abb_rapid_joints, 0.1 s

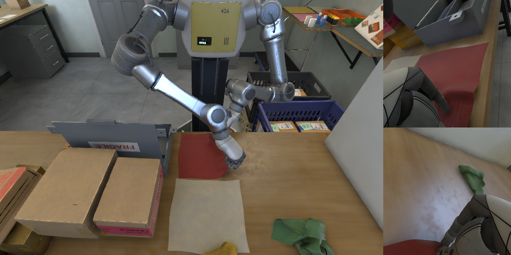R joints 82 29 -109 95 39 -34 73, 631 65 31, -4 -3 -100, 71 70 -5, 0, tips 17 42 134, 18 58 135, 7 49 68, -11 46 60. L joints 17 24 -48 127 20 -83 18, 461 39 19, -3 3 -100, -69 72 4, 14, tips 15 -32 134, 15 -75 137, 7 -47 80, -11 -43 71. Torso joints 698. Base. Camera 1099 -71 682, -72 -3 -69, -3 100 -1
T_ROB_R: MoveAbsJ [82.1,28.7,-108.9,94.8,39.2,-33.5,72.7], vmax, fine, tool0;
T_ROB_R: g_MoveTo 0.0;
T_ROB_R: Set_thumb [17.2,42.2,134.1];
T_ROB_R: Set_index [17.7,58.0,135.0];
T_ROB_R: Set_middle [6.8,48.6,67.8];
T_ROB_R: Set_ring [-10.7,46.3,60.1];
T_ROB_L: MoveAbsJ [16.5,24.1,-48.1,127.2,19.9,-82.9,18.4], vmax, fine, tool0;
T_ROB_L: g_MoveTo 13.7;
T_ROB_L: Set_thumb [15.4,-31.5,134.3];
T_ROB_L: Set_index [15.3,-75.4,136.8];
T_ROB_L: Set_middle [6.5,-47.3,80.3];
T_ROB_L: Set_ring [-11.1,-43.3,71.1];
Set_torso [698.0];
Set_base [0.0,0.0,0.0];

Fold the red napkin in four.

T_ROB_R: MoveAbsJ [82.1,28.7,-108.8,94.9,39.1,-33.6,72.8], vmax, fine, tool0;
T_ROB_R: g_MoveTo 0.6;
T_ROB_R: Set_thumb [18.2,54.3,130.1];
T_ROB_R: Set_index [19.2,47.6,131.2];
T_ROB_R: Set_middle [6.8,48.7,67.8];
T_ROB_R: Set_ring [-10.7,46.1,60.4];
T_ROB_L: MoveAbsJ [16.7,24.1,-48.0,127.6,20.0,-83.4,18.6], vmax, fine, tool0;
T_ROB_L: g_MoveTo 15.2;
T_ROB_L: Set_thumb [15.4,-29.5,134.3];
T_ROB_L: Set_index [15.3,-75.7,136.2];
T_ROB_L: Set_middle [6.2,-46.6,79.8];
T_ROB_L: Set_ring [-11.2,-43.3,71.3];
Set_base [0.0,0.1,0.0];
